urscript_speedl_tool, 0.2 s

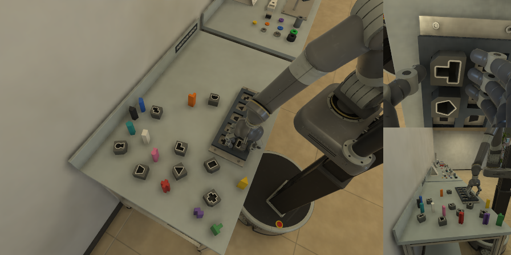R 261 862 450, 0 100 0, -88 0 47, 63, tips 0 -44 175, 30 42 178, 0 42 178, -30 42 178. Base. Camera 927, 3 85 52, 100 -3 0

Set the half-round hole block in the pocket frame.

speedl(in_tool([-0.026, 0.025, -0.076, 0.00, 0.00, 0.00]), a=5)
rq_move(147)
set_thumb([0.000, 0.000, 0.000])
set_index([0.000, 0.000, 0.000])
set_middle([0.000, 0.000, 0.000])
set_ring([0.000, 0.000, 0.000])
set_base([0.000, 0.000, 0.00])
